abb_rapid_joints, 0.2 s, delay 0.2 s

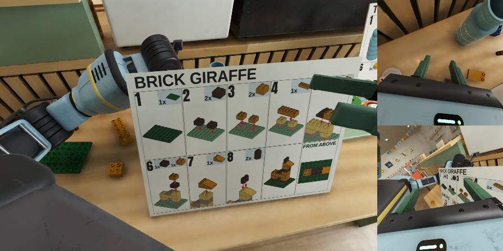R joints 74 20 -12 121 -77 75 -3, 433 -51 295, -6 100 -7, 94 3 -34, 110. L joints 85 38 -45 104 -138 90 42, 628 235 52, 52 -3 -85, -4 -100 1, 48. Torso joints 319. Base. Camera 212 32 436, 59 27 -76, 42 -91 0
T_ROB_R: MoveAbsJ [73.5,19.8,-12.3,121.0,-77.0,74.7,-3.4], vmax, fine, tool0;
T_ROB_R: g_MoveTo 110.0;
T_ROB_L: MoveAbsJ [84.8,37.8,-44.9,103.8,-138.0,90.3,41.6], vmax, fine, tool0;
T_ROB_L: g_MoveTo 48.0;
Set_torso [319.4];
Set_base [0.0,0.0,0.0];

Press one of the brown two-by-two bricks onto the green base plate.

T_ROB_L: MoveAbsJ [81.1,49.8,-38.7,116.6,-126.1,87.2,31.5], vmax, fine, tool0;
T_ROB_L: g_MoveTo 76.0;
Set_base [-0.1,-0.1,0.0];
